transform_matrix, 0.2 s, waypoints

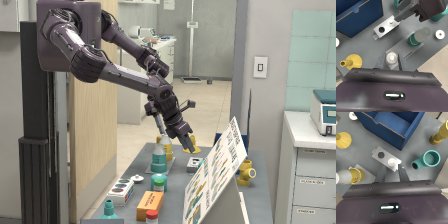R 545 -129 957, 40 32 -86, 63 -78 0, 34. L 437 -13 987, 39 -34 -86, -65 -76 0, 34. Base. Camera 750 -1809 1471, -16 96 -22, 98 18 3
right matrix: 0.668 0.628 0.400 0.545 0.538 -0.779 0.323 -0.129 0.514 -0.001 -0.858 0.957; gripper: 0.034
left matrix: 0.648 -0.654 0.390 0.437 -0.561 -0.757 -0.336 -0.013 0.515 -0.001 -0.857 0.987; gripper: 0.034
base: 0.000 0.000 0.000

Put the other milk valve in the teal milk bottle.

right matrix: 0.734 0.535 0.418 0.544 0.463 -0.845 0.269 -0.125 0.497 -0.005 -0.868 0.957
left matrix: 0.651 -0.651 0.390 0.432 -0.558 -0.759 -0.336 -0.008 0.515 0.001 -0.857 1.000
